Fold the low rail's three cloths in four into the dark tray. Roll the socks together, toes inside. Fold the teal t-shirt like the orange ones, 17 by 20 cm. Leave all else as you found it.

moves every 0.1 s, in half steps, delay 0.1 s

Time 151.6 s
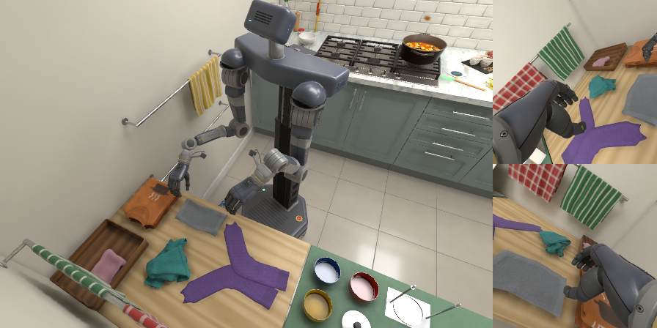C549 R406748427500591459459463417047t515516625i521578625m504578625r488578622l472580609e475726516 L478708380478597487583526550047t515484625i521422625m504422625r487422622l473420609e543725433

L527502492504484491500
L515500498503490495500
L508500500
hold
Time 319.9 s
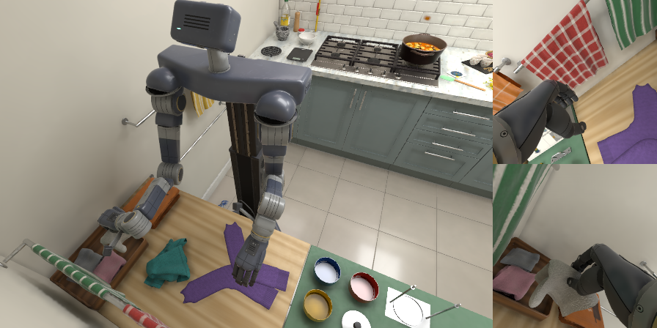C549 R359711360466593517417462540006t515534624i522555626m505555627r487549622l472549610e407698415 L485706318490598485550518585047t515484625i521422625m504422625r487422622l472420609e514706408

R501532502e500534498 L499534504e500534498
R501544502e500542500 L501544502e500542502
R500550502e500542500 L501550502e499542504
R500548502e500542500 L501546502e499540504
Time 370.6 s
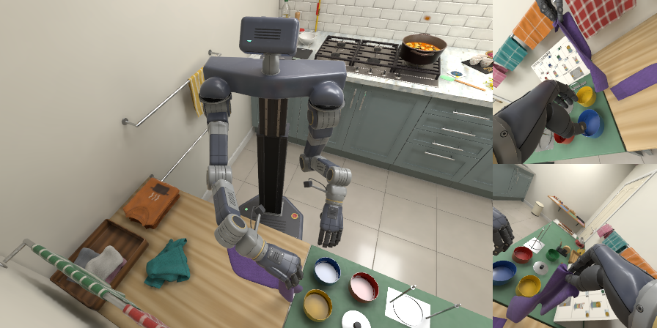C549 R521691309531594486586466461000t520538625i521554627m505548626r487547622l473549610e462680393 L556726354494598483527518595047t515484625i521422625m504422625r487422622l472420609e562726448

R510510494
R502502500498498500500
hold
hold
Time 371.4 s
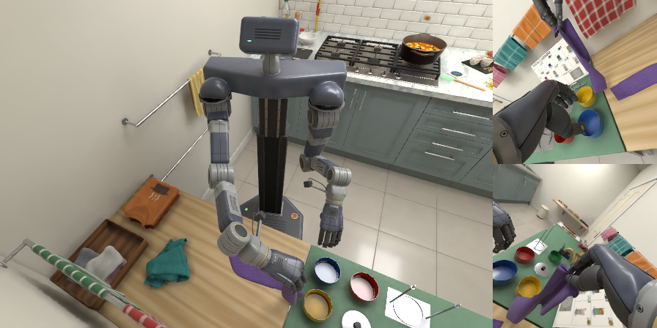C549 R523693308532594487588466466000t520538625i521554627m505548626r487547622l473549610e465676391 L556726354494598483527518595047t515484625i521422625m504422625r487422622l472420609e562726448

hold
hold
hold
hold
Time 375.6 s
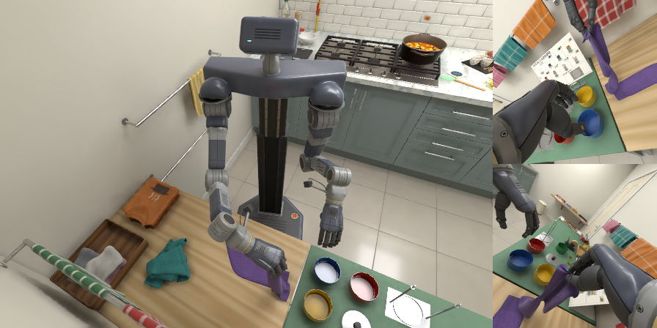C549 R512709322531594486585466459000t520538625i521554627m505548626r487547622l473549609e456700405 L556726354494598483527518595047t515484625i521422625m504422625r487422622l472420609e562726448

R483522525501508502500
R482524522501510502500
R484524523501508502500
R483522525501508502500
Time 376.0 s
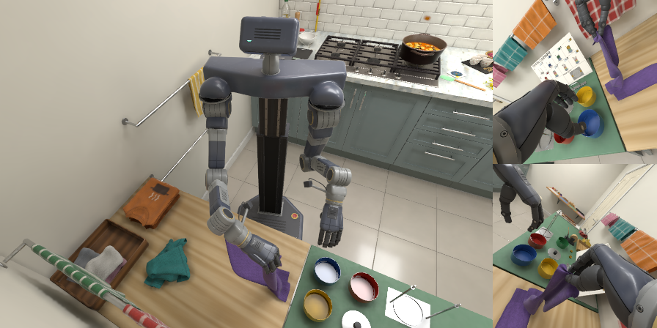C549 R508714327528595485582468453000t520538625i521554627m505548626r487547622l473549610e455707412 L556726354494598483527518595047t515484625i521422625m504422625r487422622l472420609e562726448

R483522525502508500500
R484522523502510500500
R484522523501510502500
R483522525501508502500
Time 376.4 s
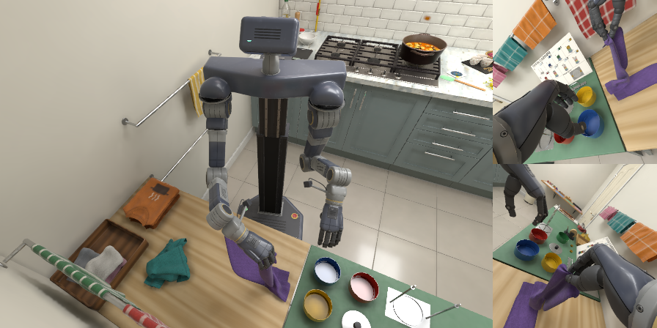C549 R504719332526595484579470447000t520538625i521554627m505548626r487547622l473549610e454712419 L556726354494598483527518595047t515484625i521422625m504422625r487422622l472420609e562726448

R481522524500508502500
R482524522501508502500
R484524523501508502500
R484522523501508502500
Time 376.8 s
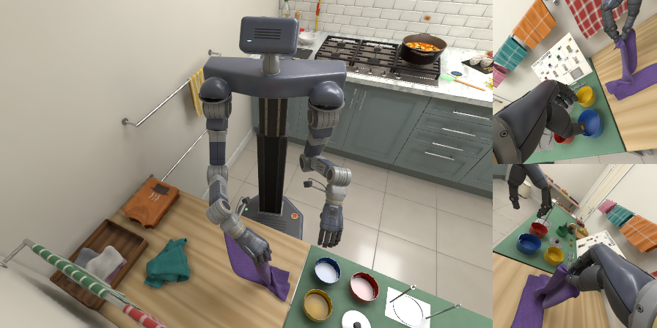C549 R500725336523596483576472441000t520538625i521554627m505548626r487547622l473549610e453717426 L556726354494598483527518595047t515484625i521422625m504422625r487422622l472420609e562726448

R483522525501510502500
R483522525501510502500
R484524523501508502500
R484522521501508502500
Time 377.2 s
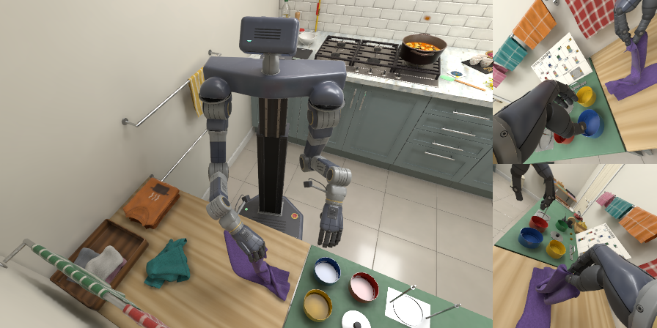C549 R496730341520596483572474436000t520538625i521554627m505548626r487547622l473549610e454720433 L556726354494598483527518595047t515484625i521422625m504422625r487422622l472420609e562726448

R490512514
hold
hold
hold
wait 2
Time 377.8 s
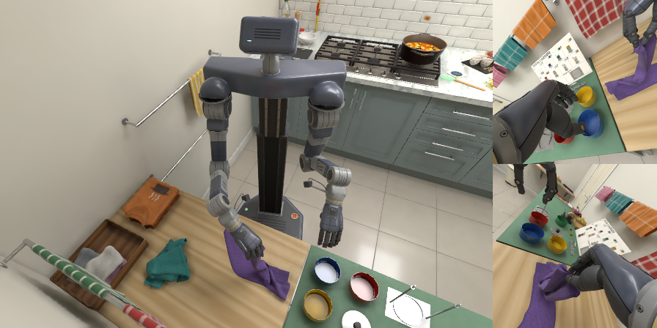C549 R494733344518597483570475433000t520538625i521554626m505548626r487547622l473549609e454722437 L556726354494598483527518595047t515484625i521422625m504422625r487422622l472420609e562726448

R502498500
hold
hold
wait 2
R509482496499496498500
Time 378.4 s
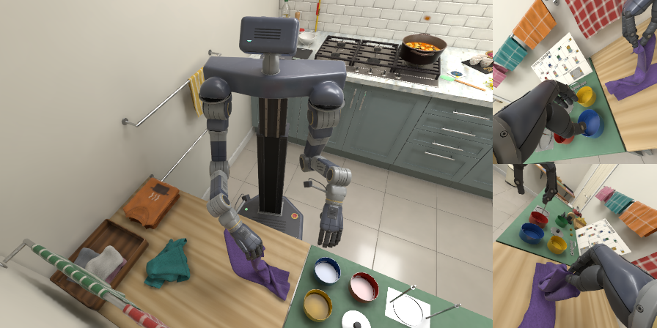C549 R494733344518597483570475433000t520538625i521554626m505548626r487547622l473549610e454722437 L556726354494598483527518595047t515484625i521422625m504422625r487422622l472420609e562726448

R519464488497492497500
R523458483497490497500
R523460483499490498500
R524458486499488498500
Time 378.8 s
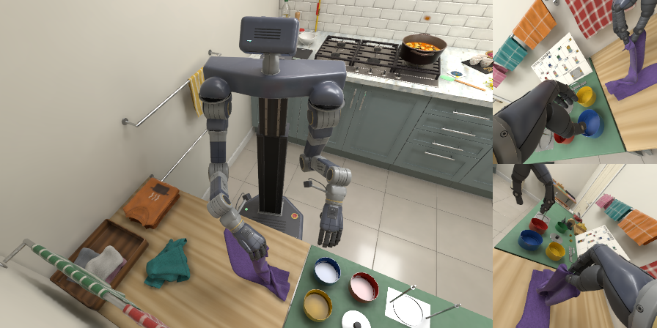C549 R498726341521596482573472438000t520538625i521554627m505548626r487547622l473549610e454720432 L556726354494598483527518595047t515484625i521422625m504422625r487422622l472420609e562726448

R522458487499488498500
R522458487497490497500
R522460485497490497500
R522458485499490498500
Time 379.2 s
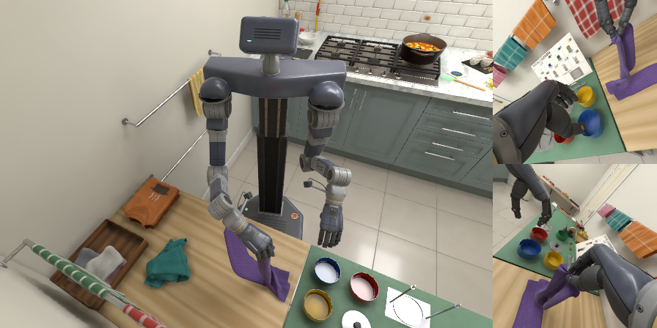C549 R504717337525595483578470444000t520538625i521554627m505548626r487547622l473549610e454715423 L556726354494598483527518595047t515484625i521422625m504422625r487422622l472420609e562726448

R522460485499490498500
R522464485499492498500
R520470485499492498500
R519472484498492500500
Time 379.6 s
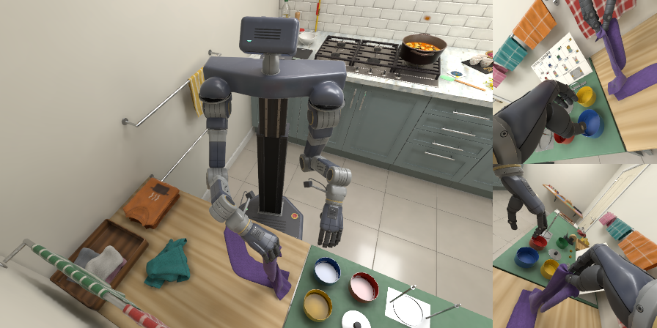C549 R509709333527595484581468450000t520538625i521554627m505548626r487547622l473549610e455710415 L556726354494598483527518595047t515484625i521422625m504422625r487422622l472420609e562726448

R520472485498494500500
R520472485499494498500
R519472484499492498500
R519470484499492498500
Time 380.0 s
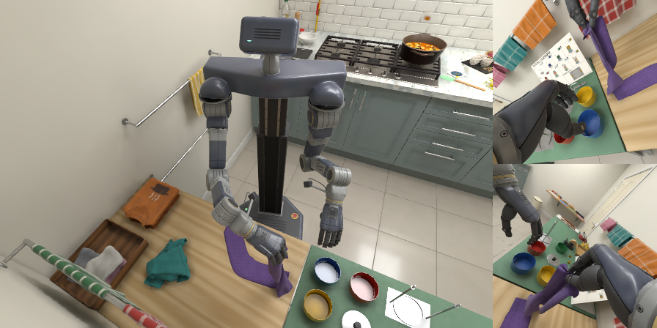C549 R514703329529594485583467455000t520538625i521554627m505548626r487547622l473549609e456704409 L556726354494598483527518595047t515484625i521422625m504422625r487422622l472420609e562726448

R520472485499494498500
R520472487499494498500
R520472487498492500500
R516480486498494500500
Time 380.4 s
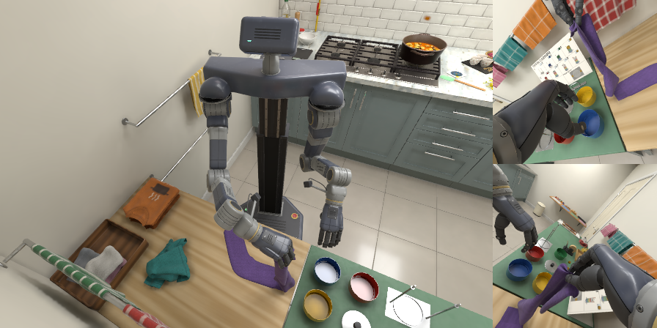C549 R518697325531594486585466460000t520538625i521554627m505548626r487547622l473549610e458698403 L556726354494598483527518595047t515484625i521422625m504422625r487422622l472420609e562726448

R514488485
R514490487500498500500
R516490487498496500500
R514492487
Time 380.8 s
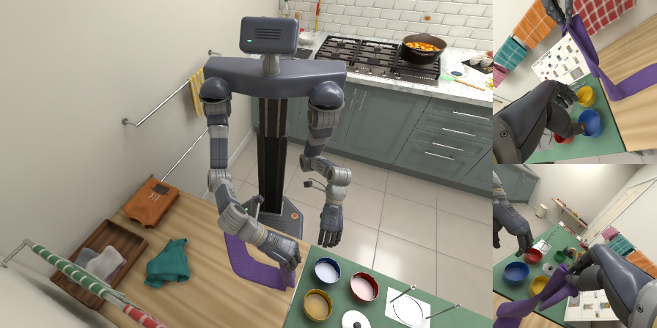C549 R522694321532594486586466463000t520538625i521554627m505548626r487547622l473549610e461693399 L556726354494598483527518595047t515484625i521422625m504422625r487422622l472420609e562726448

R511492488500498500500
R508492494
hold
hold
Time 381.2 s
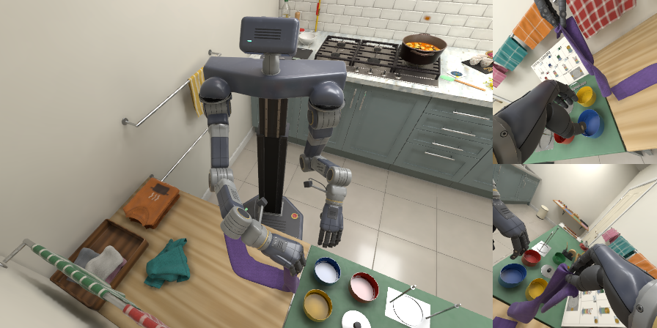C549 R525693319532594487587465464000t520538625i521554627m505548626r487547622l473549610e463689397 L556726354494598483527518595047t515484625i521422625m504422625r487422622l472420609e562726448

hold
hold
hold
R497500503
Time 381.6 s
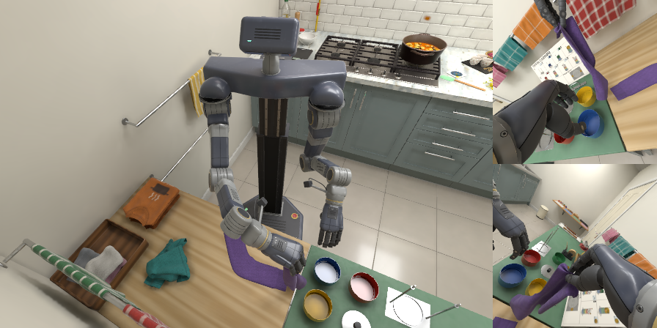C549 R524693319532594487587465464000t520538625i521554627m505548626r487547622l473549610e463689397 L556726354494598483527518595047t515484625i521422625m504422625r487422622l472420609e562726448

hold
hold
hold
hold
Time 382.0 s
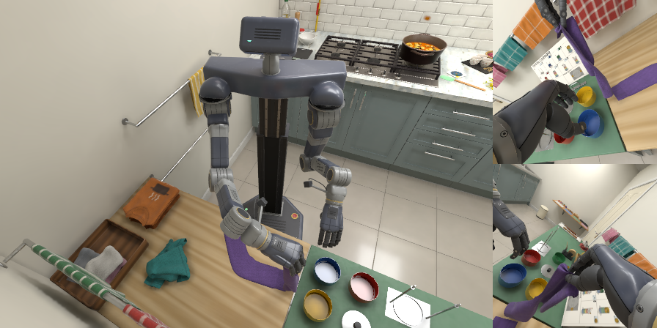C549 R524693319532594487587465464000t520538625i521554627m505548626r487547622l473549610e462689397 L556726354494598483527518595047t515484625i521422625m504422625r487422622l472420609e562726448

hold
hold
hold
hold
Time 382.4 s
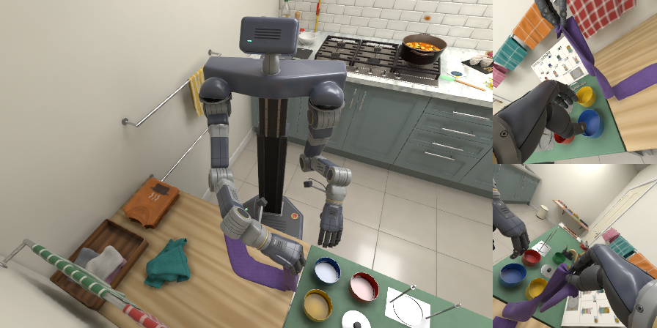C549 R524693319532594487587465464000t520538625i521554627m505548626r487547622l473549609e462689397 L556726354494598483527518595047t515484625i521422625m504422625r487422622l472420609e562726448

hold
hold
hold
hold
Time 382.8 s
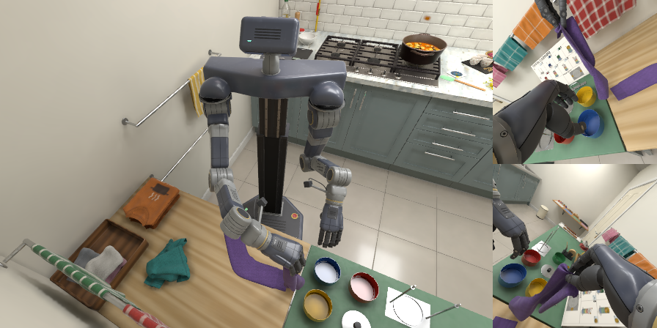C549 R524693319532594487587465464000t520538625i521554627m505548626r487547622l473549610e462689397 L556726354494598483527518595047t515484625i521422625m504422625r487422622l472420609e562726448

hold
hold
hold
hold
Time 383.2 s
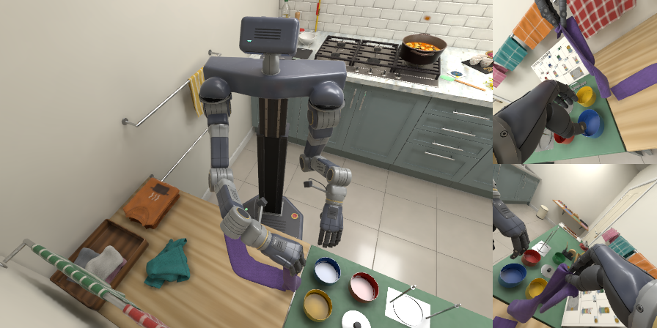C549 R524693319532594487587465464000t520538625i521554627m505548626r487547622l473549610e462689397 L556726354494598483527518595047t515484625i521422625m504422625r487422622l472420609e562726448

hold
hold
hold
hold
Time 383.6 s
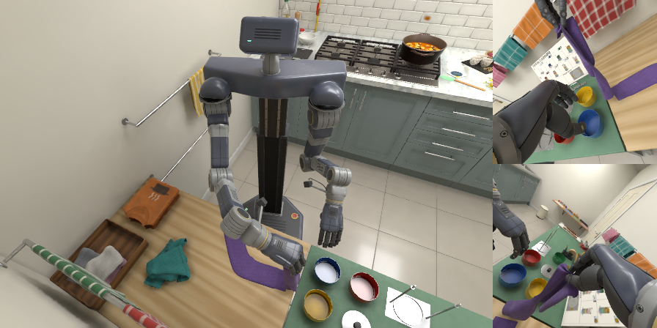C549 R524693319532594487587465464000t520538625i521554627m505548626r487547622l473549610e462689397 L556726354494598483527518595047t515484625i521422625m504422625r487422622l472420609e562726448

hold
hold
hold
hold
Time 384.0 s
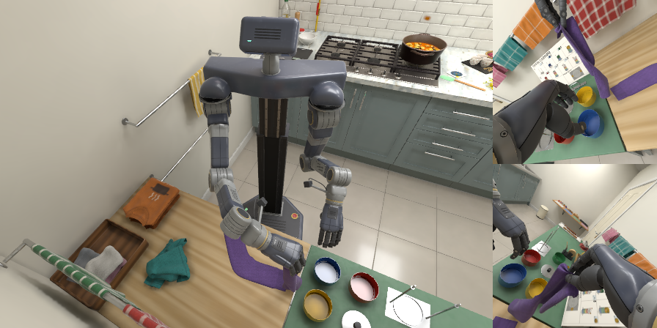C549 R524693319532594487587465464000t520538625i521554627m505548626r487547622l473549610e462689397 L556726354494598483527518595047t515484625i521422625m504422625r487422622l472420609e562726448

hold
hold
hold
hold
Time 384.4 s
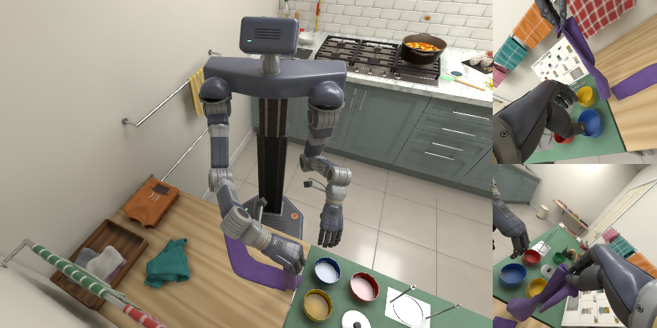C549 R524693319532594487587465464000t520538625i521554627m505548626r487547622l473549610e462689397 L556726354494598483527518595047t515484625i521422625m504422625r487422622l472420609e562726448

R497500503
R493504504
R490508506
R488512505500498500500
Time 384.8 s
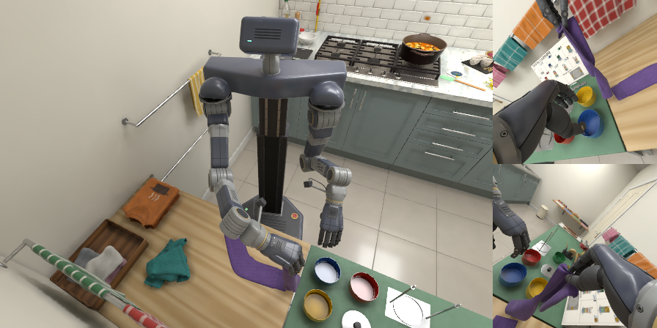C549 R523694319532594487587465464000t520538625i521554627m505548626r487547622l473549609e462689397 L556726354494598483527518595047t515484625i521422625m504422625r487422622l472420609e562726448

R488512505
R488512505
R488512507
R487512511
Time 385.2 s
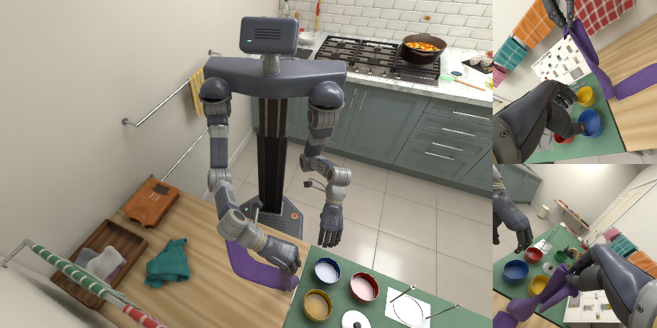C549 R521697320532594487587465465000t520538625i521554627m505548626r487547622l473549610e461691399 L556726354494598483527518595047t515484625i521422625m504422625r487422622l472420609e562726448

R484510514
R481510516500502500500
R481510518
R481510518
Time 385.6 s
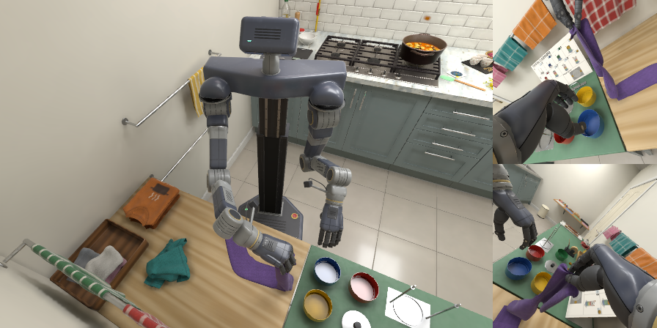C549 R518700322532594487587465464000t520538625i521554627m505548626r487547622l473549610e459695401 L556726354494598483527518595047t515484625i521422625m504422625r487422622l472420609e562726448

R483510516502502500500
R483510516
R483510516
R481510516e484514513
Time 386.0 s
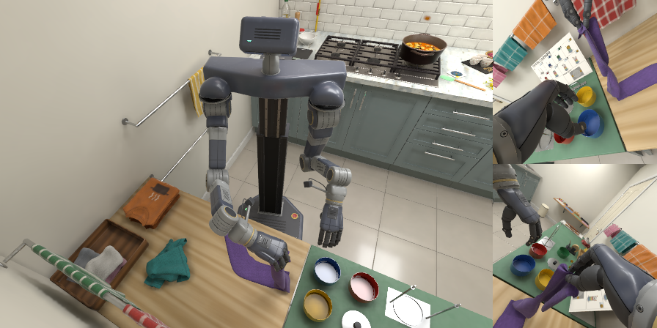C549 R514703325532594487586466463000t520538625i521554627m505548626r487547622l473549610e457699404 L556726354494598483527518595047t515484625i521422625m504422625r487422622l472420609e562726448

R481512516500502500500e484514514
R483510516
R483512516500502500500
R479516517500504502500
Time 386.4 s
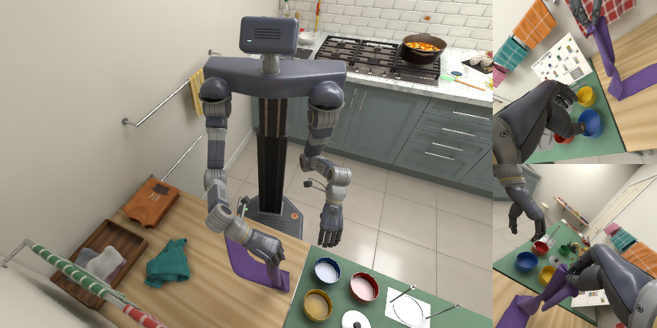C549 R510705328532594486586466462000t520538625i521554627m505548626r487547622l473549610e454702407 L556726354494598483527518595047t515484625i521422625m504422625r487422622l472420609e562726448

R476520521501506502500
R474522520501508502500
R474522520500508502500
R474522520500506500500
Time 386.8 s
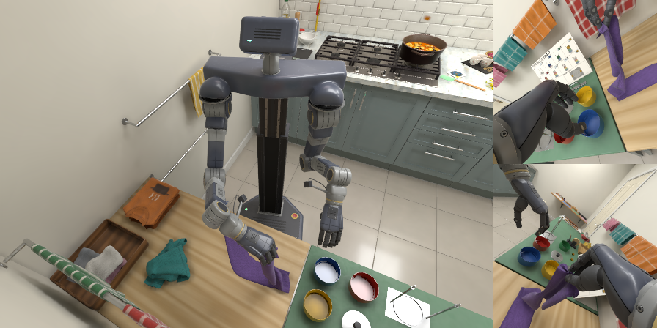C549 R505710332529594485584467457000t520538625i521554627m505548626r487547622l473549610e452707413 L556726354494598483527518595047t515484625i521422625m504422625r487422622l472420609e562726448

R474522520502506500500
R476522521501508502500
R476522521501508502500
R476522521501508502500
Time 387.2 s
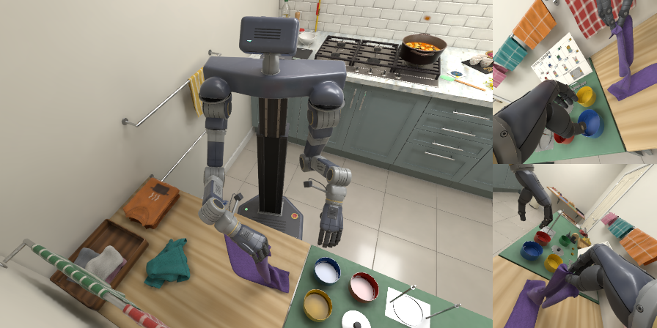C549 R499715336528595484582468452000t520538625i521554627m505548626r487547622l473549610e451712419 L556726354494598483527518595047t515484625i521422625m504422625r487422622l472420609e562726448

R475520518501508502500
R475520518501506502500
R476522521501506502500
R476522521501508502500
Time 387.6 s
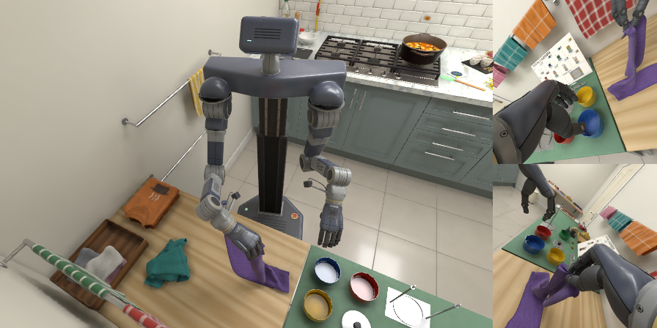C549 R493720340525595484580470447000t520538625i521554627m505548626r487547622l473549610e450716425 L556726354494598483527518595047t515484625i521422625m504422625r487422622l472420609e562726448

R476522521500508502500
R479522519500508502500
R479522517502508500500
R481522518502508500500
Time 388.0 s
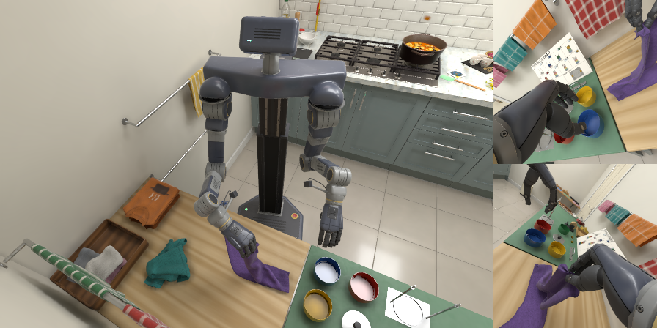C549 R488726344523596483576471442000t520538625i521554627m505548626r487547622l473549610e450719432 L556726354494598483527518595047t515484625i521422625m504422625r487422622l472420609e562726448

R481522518501510502500
R481522518501510502500
R483522518500508500500
R483522518500508500500
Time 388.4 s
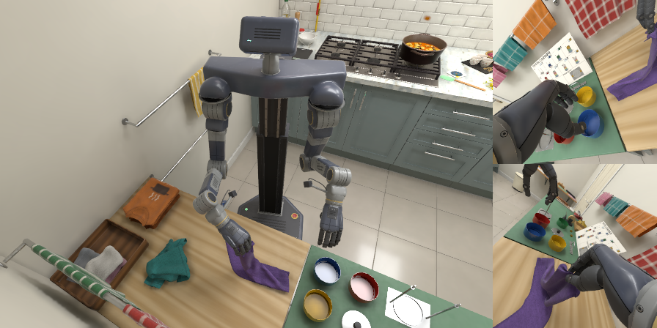C549 R484731348521596482572473437000t520538625i521554627m505548626r487547622l473549610e451722439 L556726354494598483527518595047t515484625i521422625m504422625r487422622l472420609e562726448

R481522518501510502500
R479520517501510502500
R481522518502508500500
R483522518502508500500
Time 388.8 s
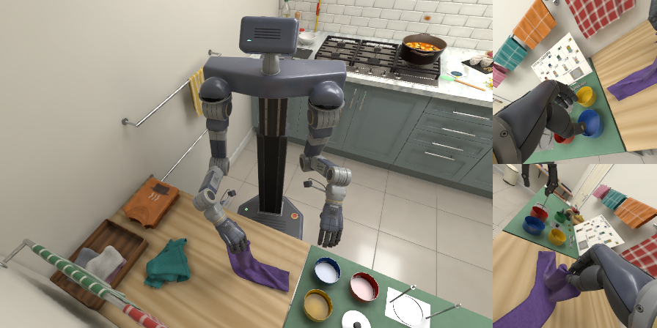C549 R479736351519596482568474431000t520538625i521554627m505548626r487547622l473549610e453724446 L556726354494598483527518595047t515484625i521422625m504422625r487422622l472420609e562726448

R483520516500508502500
R489512510
R497504505500502500500
hold
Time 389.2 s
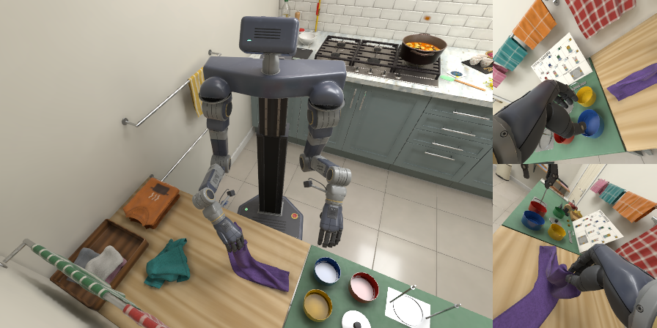C549 R477740354517597481565474428000t519538625i521554627m505548626r487547622l473549609e454725451 L556726354494598483527518595047t515484625i521422625m504422625r487422622l472420609e562726448

hold
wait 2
R502498500
hold
R501498502
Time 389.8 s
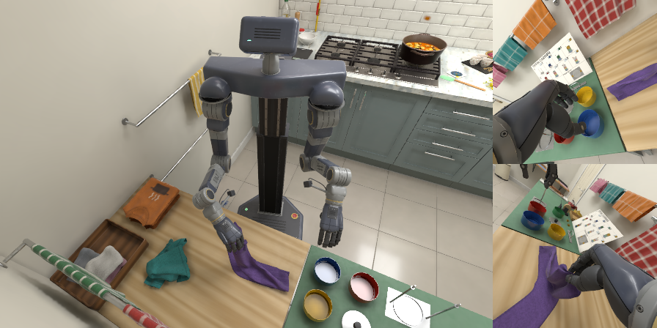C549 R477740353518597481565474428000t519538625i521554627m505548626r487547622l473549610e455725451 L556726354494598483527518595047t515484625i521422625m504422625r487422622l472420609e562726448

R501498502
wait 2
R496508509500504500500
R493518519500506500500
R492522523500508500500
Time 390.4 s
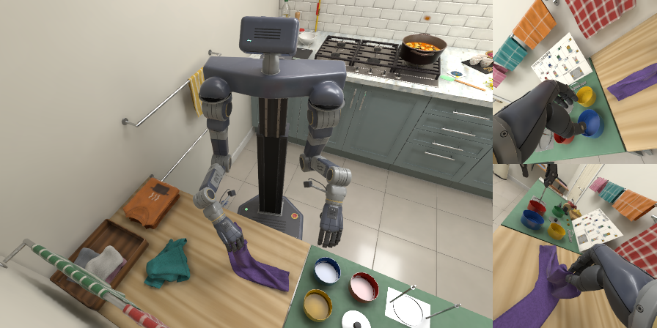C549 R476741354517597481563474427000t519538625i521554627m505548626r487547622l473549610e455725452 L556726354494598483527518595047t515484625i521422625m504422625r487422622l472420609e562726448

R493522521500508500500
R491522520500508500500
R491522520500508502500
R491522520500508502500
